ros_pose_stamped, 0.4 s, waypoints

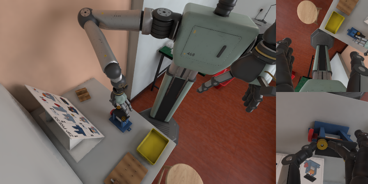R 316 -357 867, 0 1 -100, 16 99 1, 22, tips 0 -20 145, 23 78 145, 0 19 147, -23 77 145. L 409 39 1276, 0 0 -100, 0 -100 0, 126, tips 0 76 145, 23 -74 147, 0 -74 147, -23 -74 147. Base. Camera 746 -194 1560, -65 -9 -75, -28 95 13
right_pose: {position: {x: 0.3158, y: -0.3566, z: 0.8672}, orientation: {x: -0.082, y: -0.997, z: -0.007, w: 0.002}}
right_gripper: {position: 0.0218}
right_thumb: {thumb_x: 0.0000, thumb_y: -0.0203, thumb_z: 0.1446}
right_index: {index_x: 0.0230, index_y: 0.0779, index_z: 0.1451}
right_middle: {middle_x: 0.0000, middle_y: 0.0192, middle_z: 0.1471}
right_ring: {ring_x: -0.0230, ring_y: 0.0771, ring_z: 0.1447}
left_pose: {position: {x: 0.4088, y: 0.0387, z: 1.2755}, orientation: {x: -1.000, y: 0.000, z: 0.001, w: 0.001}}
left_gripper: {position: 0.1261}
left_thumb: {thumb_x: 0.0000, thumb_y: 0.0757, thumb_z: 0.1449}
left_index: {index_x: 0.0230, index_y: -0.0741, index_z: 0.1465}
left_middle: {middle_x: 0.0000, middle_y: -0.0741, middle_z: 0.1465}
left_ring: {ring_x: -0.0230, ring_y: -0.0741, ring_z: 0.1465}
base: {forward: 0.0000, left: 0.0000, turn_left: 0.000}

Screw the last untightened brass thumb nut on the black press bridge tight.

right_pose: {position: {x: 0.3159, y: -0.3568, z: 0.8673}, orientation: {x: 0.368, y: -0.930, z: -0.009, w: -0.002}}
right_gripper: {position: 0.0343}
right_thumb: {thumb_x: 0.0000, thumb_y: -0.0264, thumb_z: 0.1446}
right_index: {index_x: 0.0230, index_y: 0.0955, index_z: 0.1347}
right_middle: {middle_x: 0.0000, middle_y: 0.0257, middle_z: 0.1463}
right_ring: {ring_x: -0.0230, ring_y: 0.0939, ring_z: 0.1356}
left_pose: {position: {x: 0.4087, y: 0.0389, z: 1.2756}, orientation: {x: -1.000, y: 0.000, z: 0.002, w: 0.001}}
